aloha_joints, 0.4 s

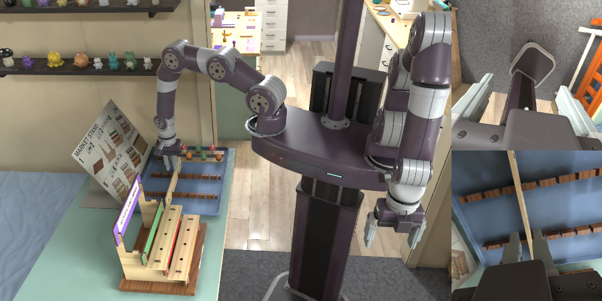R joints 85 60 16 91 1 13 69, 93 -581 113, 0 1 -100, -42 91 1, 20. L joints 17 0 31 133 -1 16 9, 268 251 313, 0 0 -100, 43 -90 0, 94. Torso joints 953. Base. Camera 999 246 1054, -69 -43 -59, -51 86 -4
[0.295, 0.000, 0.537, 2.330, -0.010, 0.277, 0.162, 1.00, 1.488, 1.046, 0.284, 1.587, 0.015, 0.231, 1.205, 0.21, 0.953, 0.000, 0.000, 0.000]

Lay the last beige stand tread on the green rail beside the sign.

[0.297, 0.001, 0.537, 2.329, -0.010, 0.277, 0.161, 1.00, 1.489, 1.164, 0.294, 1.492, 0.018, 0.191, 1.201, 0.21, 0.954, 0.000, 0.000, 0.000]
